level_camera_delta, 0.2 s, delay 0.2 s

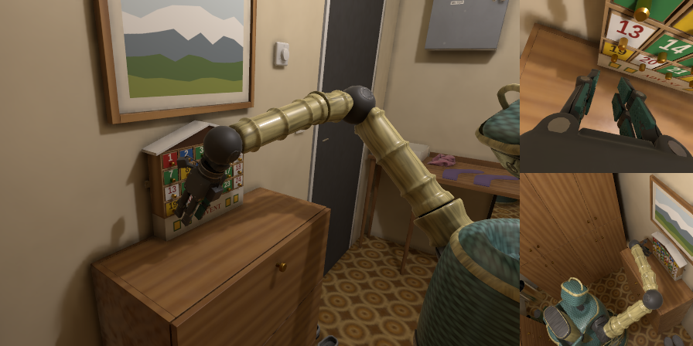R -171 365 753, -41 86 29, 58 0 81, 34. Camera 468, 1 32 95, 100 -3 0

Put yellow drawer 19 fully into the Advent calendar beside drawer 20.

R574474447500500499578
